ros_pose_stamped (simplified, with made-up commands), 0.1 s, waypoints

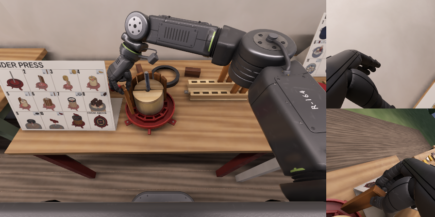R 464 138 222, -1 -1 -100, -48 88 0, 7, tips 13 29 105, 20 49 106, 5 50 105, -9 35 47, -18 35 43. L 451 406 419, 55 -27 -79, -71 34 -62, 81, tips 13 10 103, 18 -89 104, 3 -90 105, -11 -90 102, -24 -88 86. Base. Head 0 54. Camera 126 4 583, 58 0 -82, 0 -100 0
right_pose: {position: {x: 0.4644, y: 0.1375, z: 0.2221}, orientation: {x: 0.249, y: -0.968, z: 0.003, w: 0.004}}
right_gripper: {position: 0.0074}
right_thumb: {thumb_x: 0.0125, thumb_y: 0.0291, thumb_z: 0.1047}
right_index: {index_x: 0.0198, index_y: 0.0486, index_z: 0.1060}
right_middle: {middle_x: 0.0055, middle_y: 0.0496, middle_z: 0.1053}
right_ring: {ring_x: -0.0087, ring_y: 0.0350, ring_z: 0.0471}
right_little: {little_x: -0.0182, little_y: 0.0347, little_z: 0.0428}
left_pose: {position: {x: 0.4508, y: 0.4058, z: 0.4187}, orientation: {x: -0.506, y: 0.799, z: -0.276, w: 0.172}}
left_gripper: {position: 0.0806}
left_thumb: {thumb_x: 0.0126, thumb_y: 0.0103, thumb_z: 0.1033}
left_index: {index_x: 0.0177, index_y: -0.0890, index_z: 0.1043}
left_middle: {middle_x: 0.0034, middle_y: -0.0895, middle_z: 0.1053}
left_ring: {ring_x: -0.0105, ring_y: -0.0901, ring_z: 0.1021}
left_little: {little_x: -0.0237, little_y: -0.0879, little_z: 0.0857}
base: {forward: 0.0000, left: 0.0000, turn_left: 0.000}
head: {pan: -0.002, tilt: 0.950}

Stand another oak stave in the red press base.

right_pose: {position: {x: 0.4817, y: 0.1287, z: 0.2093}, orientation: {x: 0.259, y: -0.966, z: 0.001, w: 0.002}}
right_gripper: {position: 0.0000}
right_thumb: {thumb_x: 0.0136, thumb_y: 0.0423, thumb_z: 0.1003}
right_index: {index_x: 0.0188, index_y: 0.0411, index_z: 0.1032}
right_middle: {middle_x: 0.0051, middle_y: 0.0439, middle_z: 0.1029}
right_ring: {ring_x: -0.0079, ring_y: 0.0343, ring_z: 0.0477}
right_little: {little_x: -0.0176, little_y: 0.0338, little_z: 0.0437}
left_pose: {position: {x: 0.4507, y: 0.4042, z: 0.4193}, orientation: {x: -0.507, y: 0.799, z: -0.276, w: 0.170}}
base: {forward: -0.0001, left: -0.0001, turn_left: 0.000}
head: {pan: 0.010, tilt: 0.947}
